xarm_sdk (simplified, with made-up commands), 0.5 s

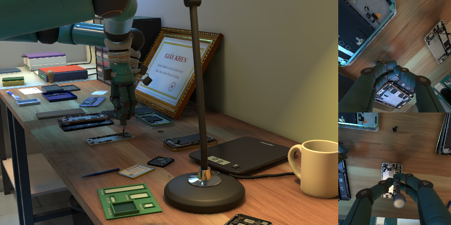R 506 -75 72, 1 0 -100, 15 -99 0, 4, tips 0 -10 145, 12 11 146, -12 12 146. L 549 66 34, -28 -12 -95, -70 -65 29, 0, tips 0 6 145, 12 -4 146, -12 -3 146. Base. Camera 71 -1256 391, 43 87 -25, 90 -45 -2
right.set_servo_cartesian([505.9, -74.5, 71.6, 179.9, -0.5, 8.6])
right.set_gripper_position(26)
right.move_thumb(0.0, -9.8, 145.3)
right.move_index(11.5, 10.7, 146.1)
right.move_middle(-11.5, 11.7, 145.6)
left.set_servo_cartesian([548.8, 65.6, 33.9, 163.2, 5.6, -48.7])
left.set_gripper_position(0)
left.move_thumb(0.0, 5.7, 145.1)
left.move_index(11.5, -3.9, 146.2)
left.move_middle(-11.5, -3.2, 146.3)
base.move(0.0, 0.0, 0.0)

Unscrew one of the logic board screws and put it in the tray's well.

right.set_servo_cartesian([505.9, -74.7, 65.7, 179.9, -0.5, 8.9])
right.set_gripper_position(0)
right.move_thumb(0.0, 3.3, 138.3)
right.move_index(11.5, 1.7, 142.1)
right.move_middle(-11.5, -0.3, 140.6)
left.set_servo_cartesian([549.0, 65.5, 33.8, 163.2, 5.6, -48.7])
left.move_thumb(0.0, 3.9, 144.4)
left.move_index(11.5, -2.4, 145.4)
left.move_middle(-11.5, -1.6, 145.9)
